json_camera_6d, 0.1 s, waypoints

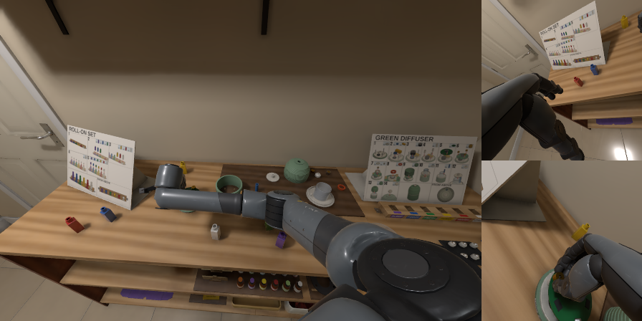R -269 146 706, -1 79 61, -29 -58 76, 9, tips 16 33 123, 25 59 124, 6 57 124, -13 42 57. L -548 207 255, -1 79 61, 43 56 -71, 96, tips 17 13 122, 29 -106 123, 6 -107 125, -18 -107 121. Base. Head -25 38. Camera 612, 0 -79 -62
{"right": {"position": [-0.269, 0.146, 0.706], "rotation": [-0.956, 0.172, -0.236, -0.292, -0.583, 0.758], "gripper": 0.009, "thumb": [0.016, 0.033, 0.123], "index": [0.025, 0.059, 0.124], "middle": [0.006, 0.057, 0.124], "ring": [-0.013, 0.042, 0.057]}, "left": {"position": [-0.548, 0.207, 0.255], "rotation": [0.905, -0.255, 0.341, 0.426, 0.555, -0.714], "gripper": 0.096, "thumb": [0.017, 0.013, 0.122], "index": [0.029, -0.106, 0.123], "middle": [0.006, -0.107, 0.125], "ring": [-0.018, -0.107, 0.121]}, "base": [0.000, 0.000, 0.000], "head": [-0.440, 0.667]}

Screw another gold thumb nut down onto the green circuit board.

{"right": {"position": [-0.269, 0.147, 0.706], "rotation": [-0.937, -0.217, 0.273, 0.349, -0.574, 0.741], "gripper": 0.000, "thumb": [0.019, 0.045, 0.119], "index": [0.024, 0.052, 0.122], "middle": [0.006, 0.053, 0.122], "ring": [-0.013, 0.041, 0.058]}, "left": {"position": [-0.548, 0.207, 0.255], "rotation": [0.905, -0.264, 0.334, 0.426, 0.559, -0.711], "gripper": 0.096, "thumb": [0.017, 0.013, 0.122], "index": [0.029, -0.106, 0.123], "middle": [0.006, -0.107, 0.125], "ring": [-0.018, -0.107, 0.121]}, "base": [0.000, 0.000, 0.000], "head": [-0.438, 0.667]}
